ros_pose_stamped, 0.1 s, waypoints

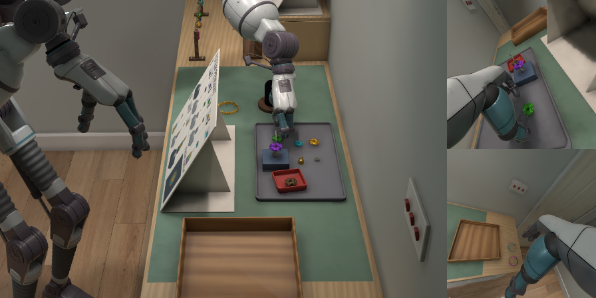R 729 -329 420, 0 0 -100, 100 0 0, 119, tips 21 -14 152, 30 130 154, 6 130 155. L 740 379 35, 0 0 -100, -66 75 0, 28, tips 24 -25 134, 25 -92 136, 9 -54 93. Base. Camera 1518 -1173 1150, -44 70 -56, 85 52 -2
right_pose: {position: {x: 0.7295, y: -0.3291, z: 0.4195}, orientation: {x: 0.707, y: 0.707, z: -0.001, w: 0.000}}
right_gripper: {position: 0.1190}
right_thumb: {thumb_x: 0.0213, thumb_y: -0.0136, thumb_z: 0.1519}
right_index: {index_x: 0.0299, index_y: 0.1296, index_z: 0.1536}
right_middle: {middle_x: 0.0058, middle_y: 0.1303, middle_z: 0.1545}
left_pose: {position: {x: 0.7400, y: 0.3788, z: 0.0352}, orientation: {x: -0.351, y: 0.936, z: 0.000, w: 0.000}}
left_gripper: {position: 0.0277}
left_thumb: {thumb_x: 0.0243, thumb_y: -0.0251, thumb_z: 0.1337}
left_index: {index_x: 0.0250, index_y: -0.0918, index_z: 0.1357}
left_middle: {middle_x: 0.0089, middle_y: -0.0545, middle_z: 0.0927}
base: {forward: 0.0000, left: 0.0000, turn_left: 0.000}

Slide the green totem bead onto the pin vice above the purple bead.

right_pose: {position: {x: 0.7285, y: -0.3287, z: 0.4206}, orientation: {x: 0.707, y: 0.707, z: 0.000, w: 0.000}}
right_thumb: {thumb_x: 0.0212, thumb_y: -0.0135, thumb_z: 0.1519}
left_pose: {position: {x: 0.7379, y: 0.3758, z: 0.0213}, orientation: {x: -0.346, y: 0.938, z: 0.000, w: 0.000}}
left_gripper: {position: 0.0210}
left_thumb: {thumb_x: 0.0243, thumb_y: -0.0311, thumb_z: 0.1337}
left_index: {index_x: 0.0250, index_y: -0.0878, index_z: 0.1357}
left_middle: {middle_x: 0.0089, middle_y: -0.0545, middle_z: 0.0929}
base: {forward: 0.0003, left: 0.0001, turn_left: 0.000}
